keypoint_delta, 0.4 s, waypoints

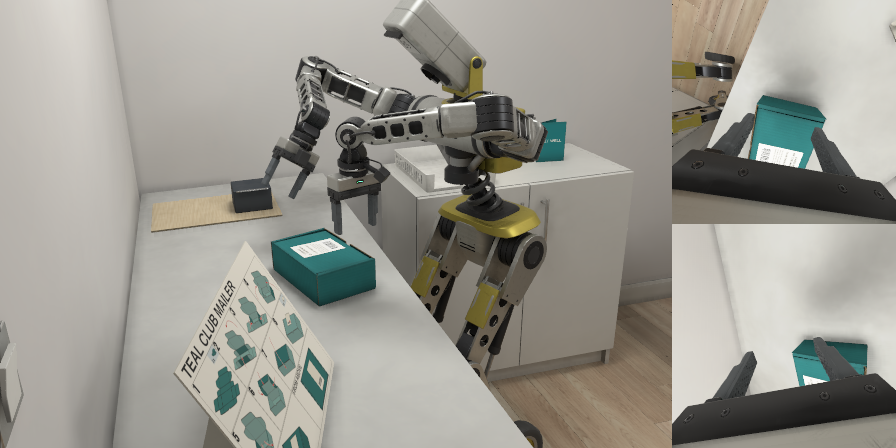R -174 545 1664, -49 82 -30, 70 58 43, 80. L 17 551 1394, -1 100 0, -86 -1 -51, 80. Base. Camera 1534, -2 37 93, 100 5 0

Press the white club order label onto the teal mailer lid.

R500500500 L507497494503501500503500500 B500500500
